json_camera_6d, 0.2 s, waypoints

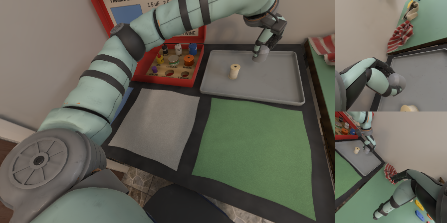R 369 -22 59, 20 53 83, 33 -83 45, 81, tips 13 -10 103, 18 89 104, 3 90 105. L 285 -184 386, 21 52 83, -86 50 -10, 31, tips 13 -16 104, 18 -59 105, 4 -59 106. Base. Head 38 42. Camera 384, -20 -53 -83
{"right": {"position": [0.369, -0.022, 0.059], "rotation": [-0.922, -0.180, 0.343, 0.329, -0.831, 0.448], "gripper": 0.081, "thumb": [0.013, -0.010, 0.103], "index": [0.018, 0.089, 0.104], "middle": [0.003, 0.090, 0.105]}, "left": {"position": [0.285, -0.184, 0.386], "rotation": [0.466, 0.690, -0.553, -0.860, 0.501, -0.099], "gripper": 0.031, "thumb": [0.013, -0.016, 0.104], "index": [0.018, -0.059, 0.105], "middle": [0.004, -0.059, 0.106]}, "base": [0.000, 0.000, 0.000], "head": [0.662, 0.734]}

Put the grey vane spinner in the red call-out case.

{"right": {"position": [0.368, -0.023, 0.059], "rotation": [-0.922, -0.180, 0.344, 0.329, -0.831, 0.448], "gripper": 0.081, "thumb": [0.013, -0.010, 0.103], "index": [0.018, 0.089, 0.104], "middle": [0.003, 0.090, 0.105]}, "left": {"position": [0.250, -0.188, 0.395], "rotation": [0.466, 0.690, -0.554, -0.861, 0.499, -0.102], "gripper": 0.016, "thumb": [0.014, -0.033, 0.101], "index": [0.018, -0.048, 0.102], "middle": [0.004, -0.053, 0.104]}, "base": [0.000, 0.000, 0.000], "head": [0.664, 0.731]}
